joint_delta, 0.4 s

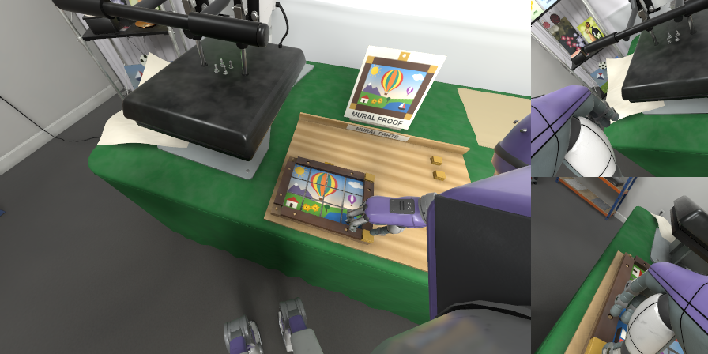R joints -20 132 -40 135 89 40 -28, 231 -297 61, 2 4 -100, 60 80 4, 32, tips 15 24 124, 24 71 125, 6 71 125, -10 40 66. L joints 107 66 -27 138 91 -115 62, 357 239 408, 0 0 -100, -100 0 0, 96, tips 15 12 123, 21 -106 124, 4 -106 125, -13 -107 122. Torso joints 420. Base. Head -16 57. Camera 158 -19 520, 53 -15 -84, -28 -96 0

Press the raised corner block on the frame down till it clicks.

R498501514503514493495501t500500500i500500500m500500500r500500499 L501499500499501499500500 B500500500
